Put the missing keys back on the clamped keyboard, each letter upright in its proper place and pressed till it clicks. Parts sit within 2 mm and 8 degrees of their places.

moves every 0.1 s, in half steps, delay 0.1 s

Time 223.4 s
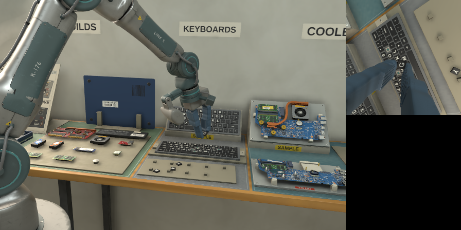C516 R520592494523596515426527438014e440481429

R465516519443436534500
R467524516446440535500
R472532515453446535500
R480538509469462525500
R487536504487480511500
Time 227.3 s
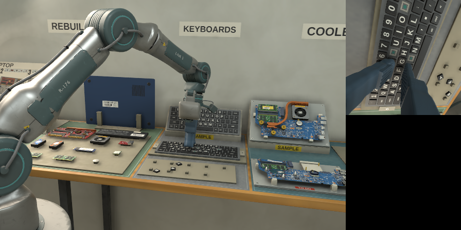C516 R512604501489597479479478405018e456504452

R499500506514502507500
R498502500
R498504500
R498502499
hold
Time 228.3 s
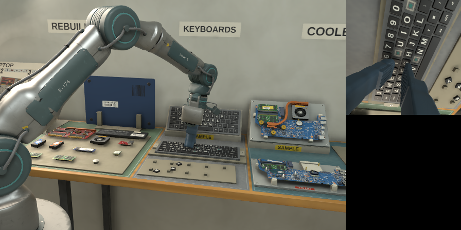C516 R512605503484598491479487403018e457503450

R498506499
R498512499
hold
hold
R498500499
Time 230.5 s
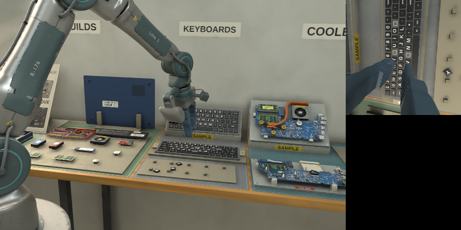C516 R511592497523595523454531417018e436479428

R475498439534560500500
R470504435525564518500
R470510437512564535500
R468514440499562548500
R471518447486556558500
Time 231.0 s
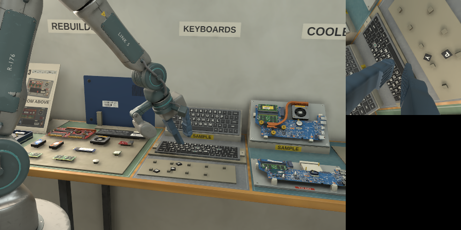C516 R504592480537588530418546465018e424473416

R470522453477550566500
R470530460473544564500
R473538467474538553500
R480542478483526532500
R489538489493514512500
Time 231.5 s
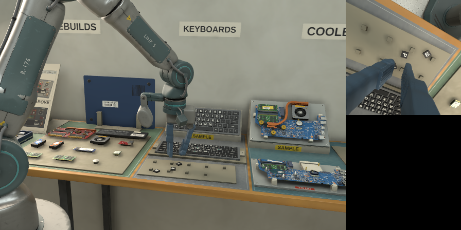C516 R497600469493600504400493506018e437478422

R493522495498506502500
hold
hold
hold
hold
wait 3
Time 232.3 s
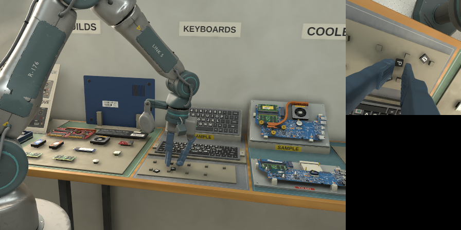C516 R495605467488599502402488513018e442481425

R498500498
R498502498
R498506498
R498506500
R498506500
R500504500
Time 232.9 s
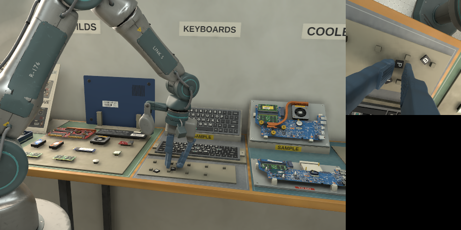C516 R495607467488599502402487513018e443481425

R506500497500498498500
R516498496500496498500
R530498494500494500500
R540498494500494500500
R546498493
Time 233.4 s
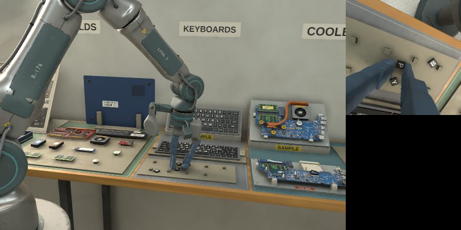C516 R501608466488599501401488509018e446483426

R548498494500502500500
R549498492500508500500
R547498492500512498500
R545496493500516498500
R539496493500520498500
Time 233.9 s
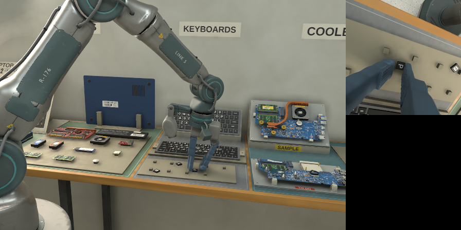C516 R514608465488599502402488515018e453487426

R529498493500520500500
R520498496500514500500
R508498498500508498500
R500496500499502498500
hold
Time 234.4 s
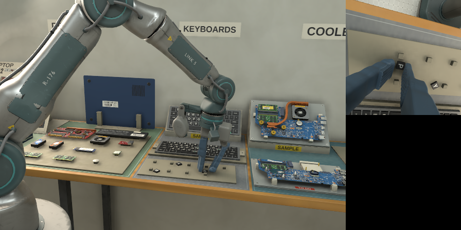C516 R520608463488599503405488528018e457489426

hold
R505498496500502500500
R513498494500506500500
R524498491500516500500
R534498487500526500500
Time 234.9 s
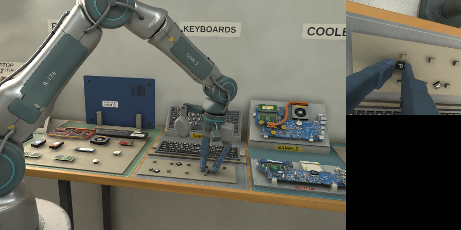C516 R522608463488599503406488531018e458490426

R537498485500534500500
R536498483502538499500
R534496479501540497500
R531496477499540498500
R525498480500534500500
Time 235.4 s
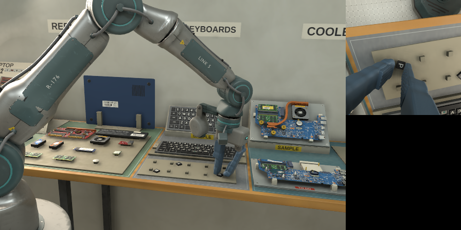C516 R533608458490599507421488561018e463493423

R522498482500526500500
R515496486501516499500
R506496491501510499500
hold
R499498499
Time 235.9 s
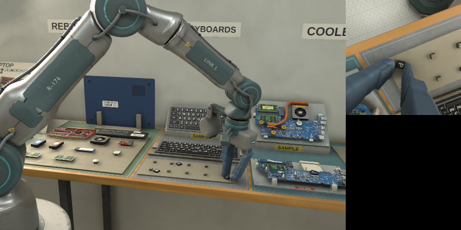C516 R537608454492599510434487574018e465494421

R499498499499500499500
hold
hold
R499498499500494500500
R501498496500490500500
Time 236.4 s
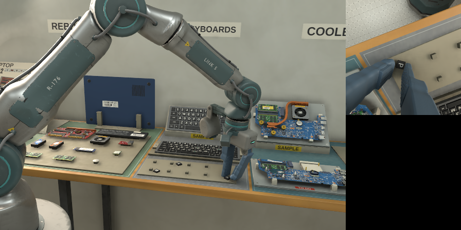C516 R537608454492599509434488574018e465494421

R504498493500490500500
R505496491500490500500
R506496492
R506498492500500500500
R504498493500506500500
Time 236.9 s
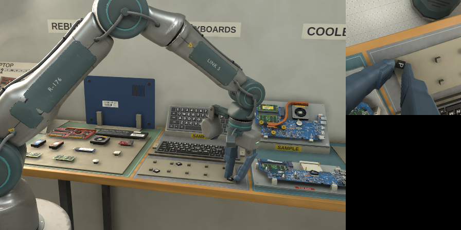C516 R539608452491599508429488569018e466495420

R504498493500508500500
R504498493500510500500
R506498491500512500500
R504498493501514499500
R504496493501514499500
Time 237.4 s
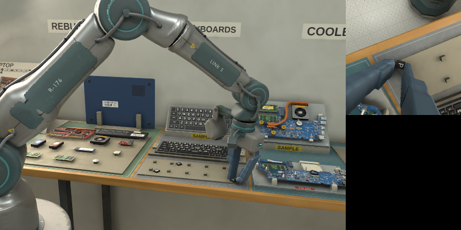C516 R541608450492599509435487575018e467496419

R502496494500510500500
R501496498500508500500
R498490499500508500500
R498482499500516500500
R500486497504544501500
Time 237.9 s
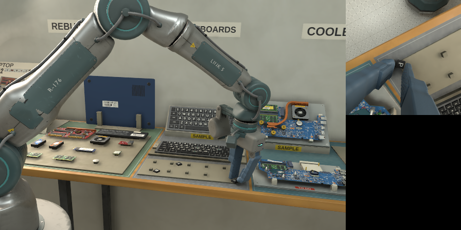C516 R542607450493599510443487581018e467495418

R502494494508572503500
R502498492510588503500
R504498493510594501500
R505498493510594498500
R506498490510594496500
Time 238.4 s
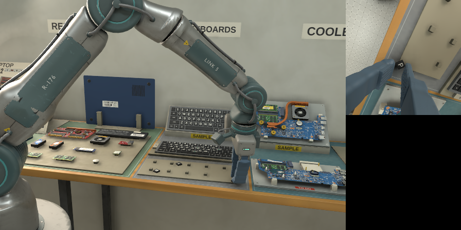C516 R543606448502598520512480597018e464492415

R506498489509592496500
R507496491507586495500
R505498492504566495500
R502496496505544496500
R500498497503524497500
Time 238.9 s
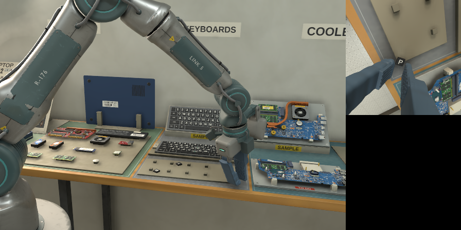C516 R545606446520596518573473563018e458487413

hold
hold
hold
R497498500
R499502502
R499508502
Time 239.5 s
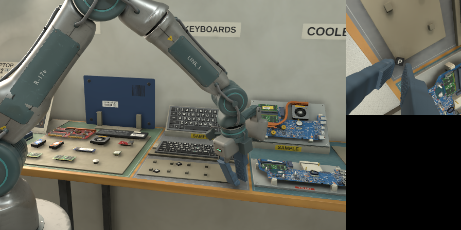C516 R545607446522596517577472557018e457487414

R499510502499500502500
R497510500
R498506499
R497502498
hold
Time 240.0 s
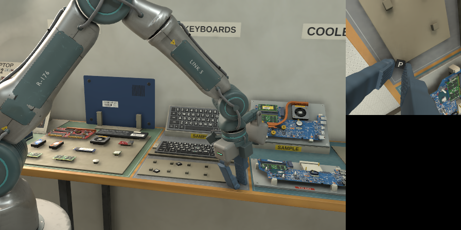C516 R546610446521596516577473557018e459488414

hold
R497498500500500500494
hold
hold
hold
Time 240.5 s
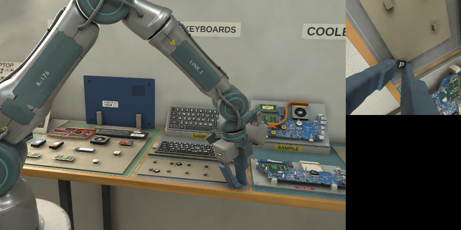C516 R545610446521596516577473557014e459488414

hold
R500492500
R498486499
R497476500
R497472500
R497480500
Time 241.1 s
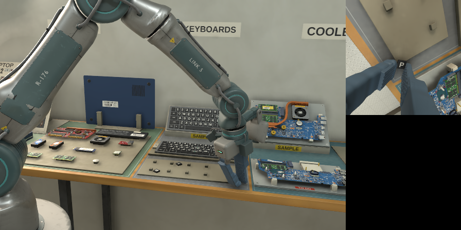C516 R546607446521596516577473557014e458487414

hold
hold
R498478503501500498500
R500456510501502496500
R504442531504510478500
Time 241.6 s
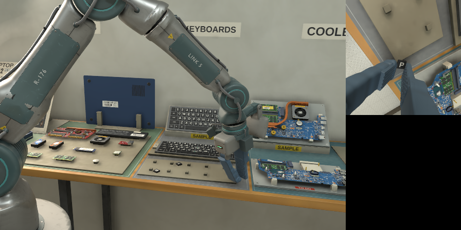C516 R546602446522596517577472557014e455485414

R508442553510518463500
R504450574524528463500
R503464585534538472500
R499480589540544490500
R493488593543546506500
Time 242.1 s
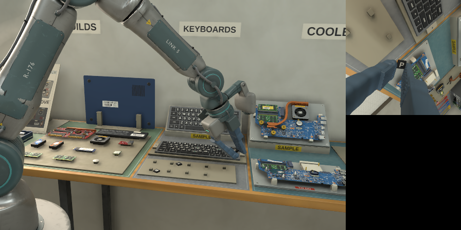C516 R547591461549584522577446534014e445480416

R488492593541546517500
R484496595534544521500
R479506592511538530500
R476518582487532539500
R477532566466526534500
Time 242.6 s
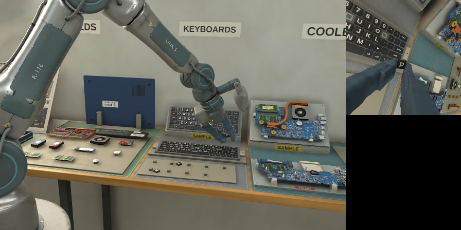C516 R545591487546585525589456485014e447484427

R478542548456520522500
R486544528467512511500
R492540514487506504500
R496522501
hold
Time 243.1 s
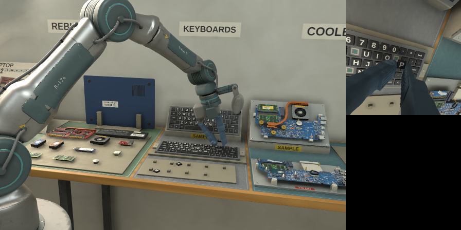C516 R541603499530595494593469480014e456499446

hold
hold
R496500499
R494504499502500498500
R494506499
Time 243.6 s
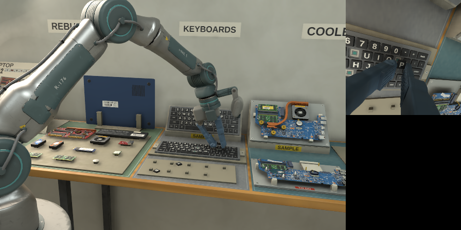C516 R540603499530595495593469480014e456499445

R496506499
R498508498
R500506498
hold
R498498500
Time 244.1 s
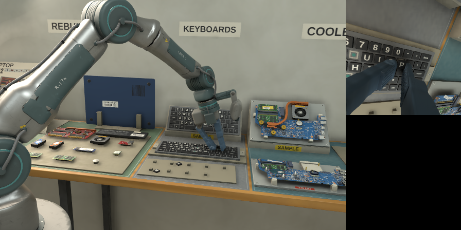C516 R540606498531595495593469480014e456499446

hold
hold
R498498498500500500504
hold
hold
hold
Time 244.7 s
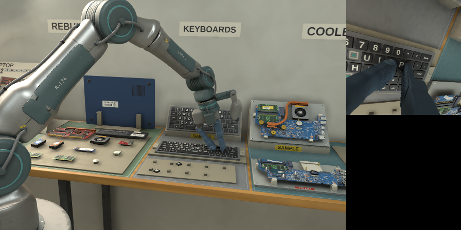C516 R540605498531595495593468480017e456499446

hold
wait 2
R496496499
R496492499498500502500
R492492500493502514500
R486492501487506527500
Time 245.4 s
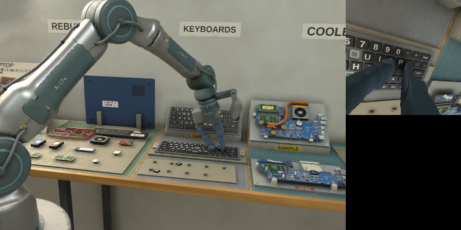C516 R540605498529595494593470480018e456499446

R486496501486506530500
R485496499487504525500
R489500498493502514500
R496504499497500505500
R500510498
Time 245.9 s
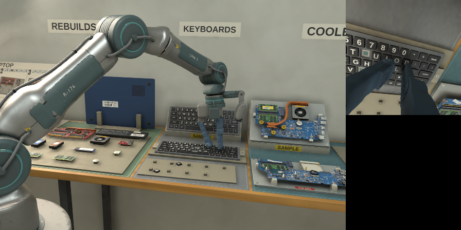C516 R537605499509598484597488479018e463508451

R500512498
R500512498
R500508498
R500500498
R500490498
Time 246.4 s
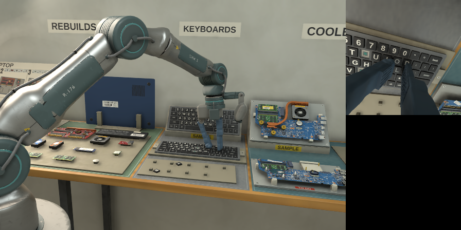C516 R537605499509598484597488479018e463509451

R500482498
R498476499
hold
R498492499
hold
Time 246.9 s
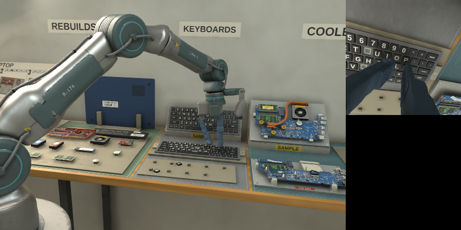C516 R537602499509598484597488479018e462508450

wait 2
R496480499502496500500
R491462496508488498500
R484454493522472489500
R478458492536454477500
R472464487538442465500
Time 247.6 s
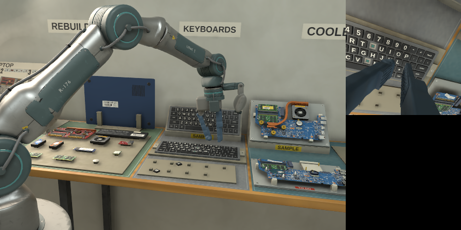C516 R536597498513599492598486488018e458500445

R470474485533436455500
R465484483519432452500
R464490479501432451500
R460496476484430459500
R457500474469428469500
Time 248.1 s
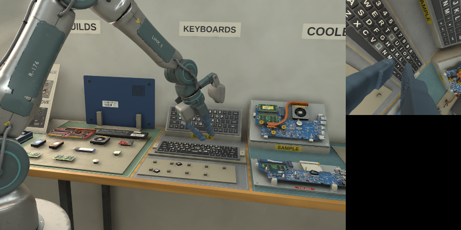C516 R528591494542585531577448538018e438480426

R457502470462426474500
R456504471460426478500
R455506471458428487500
R456510470455428497500
R455516470455432517500
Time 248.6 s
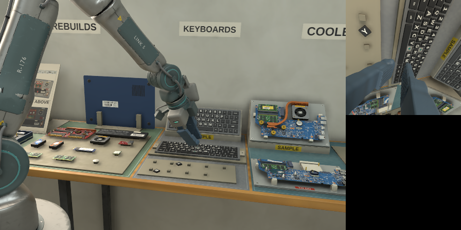C516 R515592485538587530513462592018e431475420

R453522468455436533500
R455532472466442541500
R460542474476450540500
R473544482486466526500
R486540490495484511500
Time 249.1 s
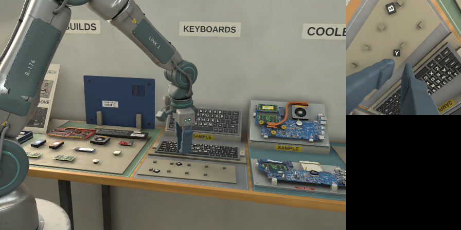C516 R504601478499599512468488594018e442481426

R493522495499494502500
R496506499
hold
R498498499
R498498499500500500494
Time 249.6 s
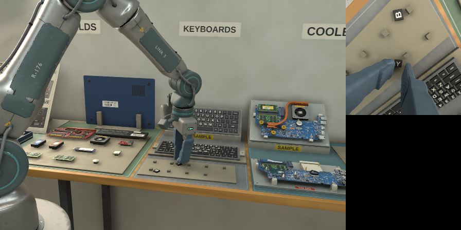C516 R503605477496599511463488592018e443482427

R499500497
R500502496
R499504497
R498506499
R498506499
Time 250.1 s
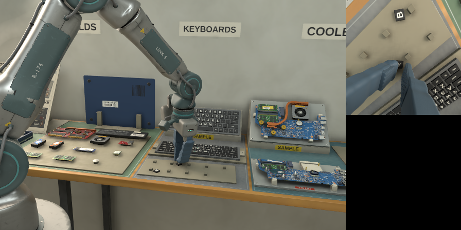C516 R503607477496599511463488592012e444482427

R499504497500502500500
R501500492500504500500
R502498484500504500500
R503498475500492500500
R503498469500474500500
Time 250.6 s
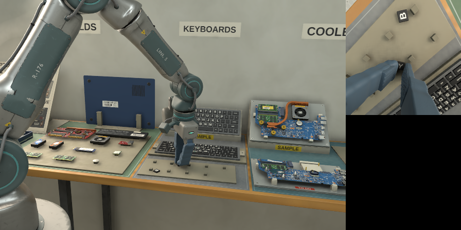C516 R504608474495599511463488592012e445482426

R503498471500454500500
R502498477500438500500
R505498480500432500500
R509498479498432499500
R515498481499434499500
